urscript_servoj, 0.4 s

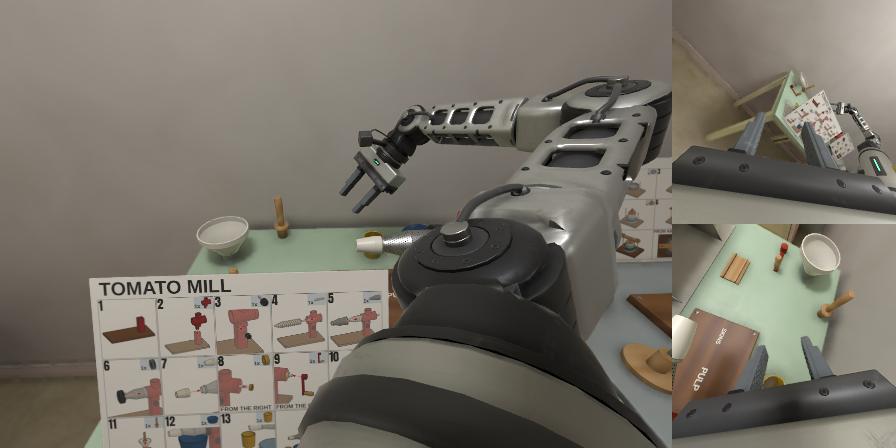R joints 62 117 -78 89 -42 60 73, 299 -588 195, 53 28 -80, 80 -47 37, 47. L joints 95 79 -105 69 -13 80 132, 464 394 253, 29 -90 -32, -56 -44 70, 51. Torso joints 467. Base. Head -63 34. Camera 80 -79 499, 38 -74 -56, -89 -45 0
servoj([1.0810, 2.0412, -1.3547, 1.5501, -0.7295, 1.0469, 1.2741]) # right
rq_move(146) # right
servoj([1.6596, 1.3768, -1.8250, 1.2029, -0.2341, 1.3978, 2.3100]) # left
rq_move(137) # left
set_torso([0.467])
set_base([0.000, 0.000, 0.0000])
set_head([-1.1004, 0.5925])

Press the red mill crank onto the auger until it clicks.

servoj([0.9239, 1.8300, -1.1251, 1.6604, -1.0867, 0.9780, 1.5715]) # right
set_base([0.000, 0.000, -0.0001])
